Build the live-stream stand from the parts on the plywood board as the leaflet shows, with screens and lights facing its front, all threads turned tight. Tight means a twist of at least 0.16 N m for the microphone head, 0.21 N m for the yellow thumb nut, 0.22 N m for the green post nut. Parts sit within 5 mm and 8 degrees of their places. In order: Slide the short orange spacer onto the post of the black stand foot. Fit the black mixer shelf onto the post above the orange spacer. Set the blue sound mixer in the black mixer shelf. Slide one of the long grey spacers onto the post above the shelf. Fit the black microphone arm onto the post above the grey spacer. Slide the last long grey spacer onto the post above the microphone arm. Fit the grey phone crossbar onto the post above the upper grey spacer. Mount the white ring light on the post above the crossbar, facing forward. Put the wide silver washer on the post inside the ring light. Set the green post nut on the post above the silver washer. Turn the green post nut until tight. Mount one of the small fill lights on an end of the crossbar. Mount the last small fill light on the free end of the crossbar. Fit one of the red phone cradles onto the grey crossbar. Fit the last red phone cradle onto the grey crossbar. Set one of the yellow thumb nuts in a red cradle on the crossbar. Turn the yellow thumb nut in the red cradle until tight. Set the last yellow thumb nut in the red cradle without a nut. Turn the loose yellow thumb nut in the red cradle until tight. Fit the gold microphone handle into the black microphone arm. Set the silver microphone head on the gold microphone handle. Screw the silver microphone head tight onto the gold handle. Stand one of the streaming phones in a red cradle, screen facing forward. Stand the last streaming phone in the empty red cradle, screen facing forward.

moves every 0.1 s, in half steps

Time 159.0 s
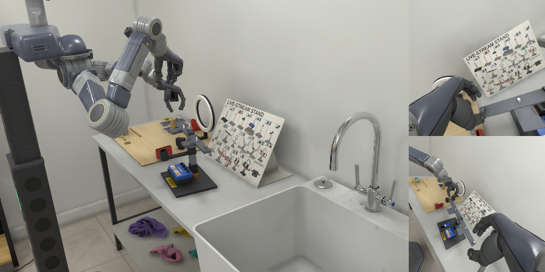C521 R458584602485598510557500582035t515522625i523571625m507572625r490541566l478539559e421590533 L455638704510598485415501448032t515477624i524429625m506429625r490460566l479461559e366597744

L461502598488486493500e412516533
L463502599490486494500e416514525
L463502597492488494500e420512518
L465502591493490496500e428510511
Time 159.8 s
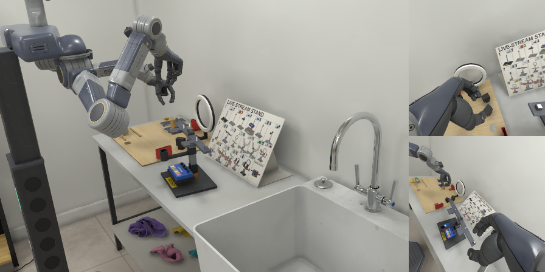C521 R458583602485598510557500582035t515522625i523571625m507572625r490541566l478539559e421590533 L443638737519595477423500436032t515477624i524429625m506429625r490460566l479461559e337601752

L497500505
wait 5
L498500499
hold
hold
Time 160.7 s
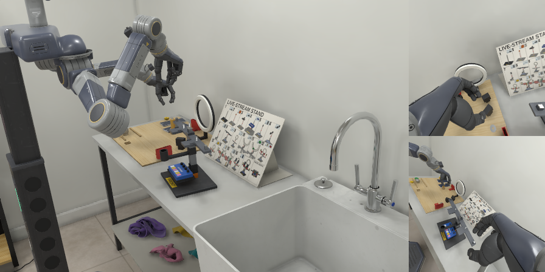C521 R458583602485598510557500582035t515522625i523571625m507572625r490541566l478539559e421590533 L443639737519595477423500436032t515477624i524429625m506429625r490460566l479461559e336602751

L498498499
hold
B500501497
B498506487
B496513472
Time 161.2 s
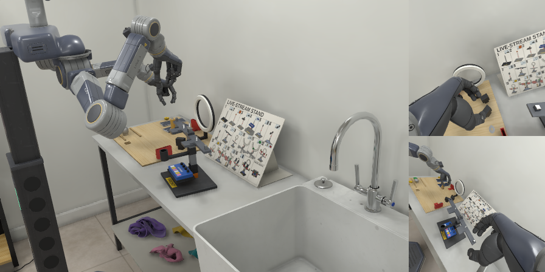C521 R456584600485598510559500581035t515522625i523571625m507572625r490541566l478539559e419590532 L446639735518595477421500439032t515477624i524429625m506429625r490460566l479461559e338602752

B495519458
B495523447
B494527438
B493531432
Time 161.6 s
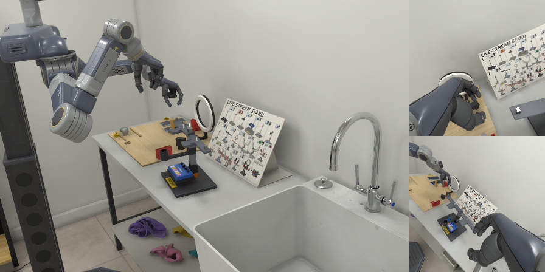C521 R441583589488598513572500569035t515522625i523571625m507572625r490541566l478539559e396590529 L454639724514595474412500453032t515477624i524429625m506429625r490460566l479461559e350602759

B493532429
B493532429
B493530432
B494527439
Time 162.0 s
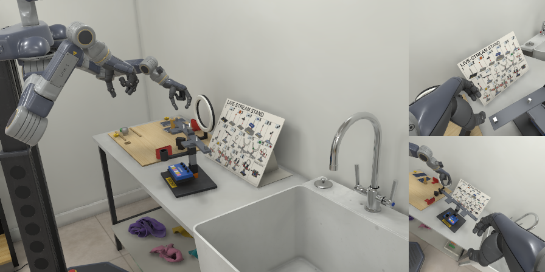C521 R421583580491598515585500552035t515522625i523571625m507572625r490541566l478539559e364590530 L462639709508595471404500473032t515477624i524429625m506429625r490460566l479461559e369602765

B495523448
B496517460
B497511473
B498505488
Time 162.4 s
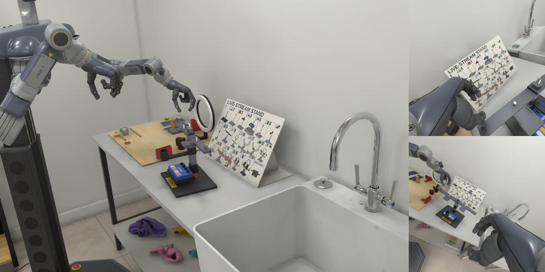C521 R411583577492598516590500543035t515522625i523571625m507572625r490541566l478539559e345590534 L466639701505595470401500483032t515477624i524429625m506429625r490460566l479461559e380602766

hold
hold
hold
hold
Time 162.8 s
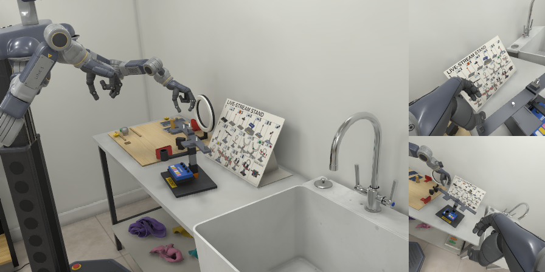C521 R411584576492598516590500543035t515522625i523571625m507572625r490541566l478539559e345590534 L466639700505595471401500483032t515477624i524429625m506429625r490460566l479461559e380602766

hold
L500498521
L502496539498498499500
L508492558496494499500
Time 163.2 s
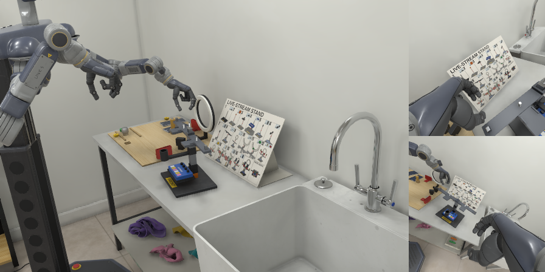C521 R411583576492598516590500543035t515522625i523571625m507572625r490541566l478539559e345590534 L466638706506595470402501482032t515477624i524429625m506429625r490460566l479461559e378602768

L510490574494494500500e469492523
L512488590491492498500e465490524
L515486598491490498500e464494520
L515486600491488496500e467494517
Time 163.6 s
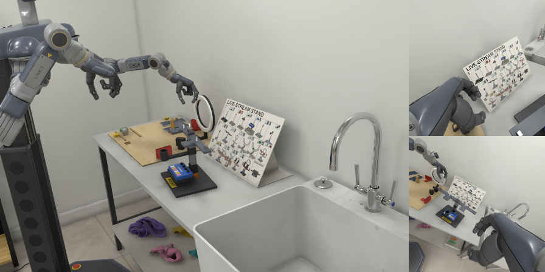C521 R411583576492598516590500543035t515522625i523571625m507572625r490541566l478539559e345590534 L470636725509593464403500476032t515477624i524429625m506429625r490460566l479461559e370600772

L515488600489488497500
L513488600489488497500
L513488600488486495500
L515488598488486495500e487496506
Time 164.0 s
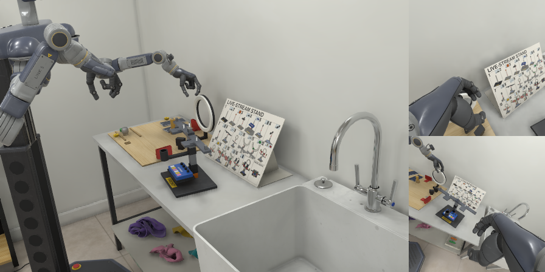C521 R411583576492598516590500543035t515522625i523571625m507572625r490541566l478539559e345590534 L474633747516589457406500466032t515477624i524429625m506429625r490460566l479461559e364601775

L515488598489486497500e493490506
L513488594491486496500e499492504
L512492588491488496500e504496501
L510494580493490496500e508496500
